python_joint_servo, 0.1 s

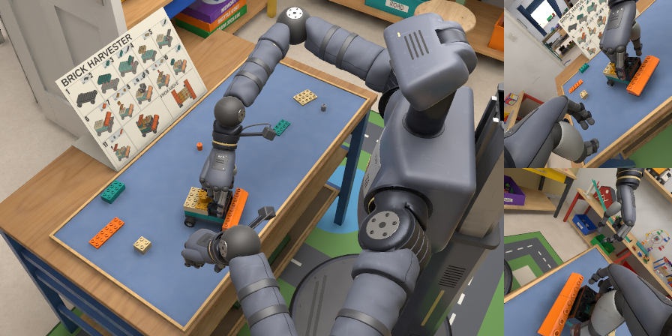R joints 96 26 -103 103 104 -43 -19, 452 48 845, 1 1 -100, 1 100 1, 52, tips 15 1 125, 14 93 125, 6 44 70, -10 40 62, -22 40 55. L joints 56 79 -52 136 70 -66 32, 424 247 881, -1 0 -100, -90 43 1, 23, tips 15 -28 125, 23 -66 125, 6 -66 125, -10 -41 66, -21 -40 59. Torso joints 566. Base. Camera 191 772 1859, 17 -63 -76, -97 -25 0
right.servo_j([1.675, 0.449, -1.791, 1.802, 1.818, -0.743, -0.330])
right.gripper.move(0.052)
right.move_thumb(0.015, 0.001, 0.125)
right.move_index(0.014, 0.093, 0.125)
right.move_middle(0.006, 0.044, 0.070)
right.move_ring(-0.010, 0.040, 0.062)
right.move_little(-0.022, 0.040, 0.055)
left.servo_j([0.976, 1.373, -0.905, 2.370, 1.224, -1.150, 0.564])
left.gripper.move(0.023)
left.move_thumb(0.015, -0.028, 0.125)
left.move_index(0.023, -0.066, 0.125)
left.move_middle(0.006, -0.066, 0.125)
left.move_ring(-0.010, -0.041, 0.066)
left.move_little(-0.021, -0.040, 0.059)
torso.move(0.566)
base.move(0.000, 0.000, 0.000)

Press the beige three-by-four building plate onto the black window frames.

right.servo_j([1.711, 0.450, -1.782, 1.803, 1.858, -0.763, -0.333])
right.gripper.move(0.053)
right.move_thumb(0.015, 0.001, 0.124)
right.move_index(0.014, 0.094, 0.125)
right.move_middle(0.006, 0.044, 0.073)
right.move_ring(-0.010, 0.040, 0.064)
right.move_little(-0.022, 0.039, 0.058)
left.servo_j([0.972, 1.373, -0.908, 2.370, 1.219, -1.145, 0.565])
left.move_middle(0.006, -0.065, 0.125)
left.move_ring(-0.010, -0.040, 0.065)
torso.move(0.567)
